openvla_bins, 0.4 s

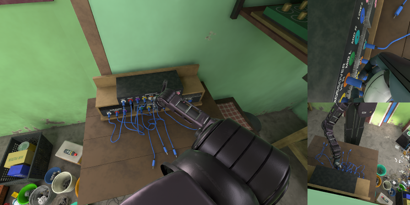R -16 -10 760, -76 -10 64, 56 39 73, 11, tips 14 22 91, 14 56 91, 6 36 61, -8 34 55, -18 34 48. Base. Head -41 54. Camera 744, 0 -59 -81

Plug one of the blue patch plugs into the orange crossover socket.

130 128 125 128 127 127 33 128 128 128 128 127 128 127 129 129 128 128 130 128 128 130 128 128 128 128 128
